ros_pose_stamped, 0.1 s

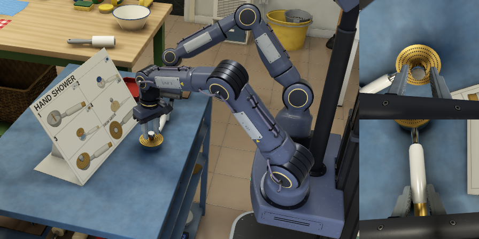R 537 -69 20, 0 53 -85, 100 0 0, 26. L 537 88 59, 0 0 -100, 59 81 0, 35. Base. Camera 131 1280 1030, 20 -78 -59, -97 -25 1
right_pose: {position: {x: 0.5366, y: -0.0687, z: 0.0203}, orientation: {x: -0.678, y: -0.681, z: -0.194, w: 0.196}}
right_gripper: {position: 0.0256}
left_pose: {position: {x: 0.5365, y: 0.0881, z: 0.0591}, orientation: {x: 0.308, y: 0.951, z: 0.000, w: 0.001}}
left_gripper: {position: 0.0349}
base: {forward: 0.0000, left: 0.0000, turn_left: 0.000}

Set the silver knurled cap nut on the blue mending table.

right_pose: {position: {x: 0.5366, y: -0.0685, z: 0.0196}, orientation: {x: -0.678, y: -0.681, z: -0.193, w: 0.196}}
right_gripper: {position: 0.0005}
left_pose: {position: {x: 0.5365, y: 0.0877, z: 0.0594}, orientation: {x: 0.522, y: 0.853, z: -0.001, w: 0.001}}
